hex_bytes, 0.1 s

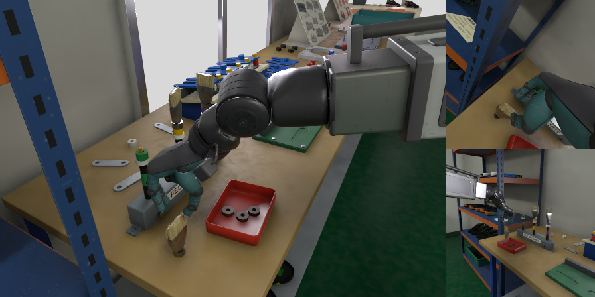R -82 366 403, 0 100 0, -92 0 39, 32, tips 14 24 121, 24 71 123, 6 71 123, -8 31 78, -18 32 70. Camera 480, 0 53 85, 100 0 0

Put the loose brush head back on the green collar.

7FD804823800800800A83800800800800800800800800800800800800800800800
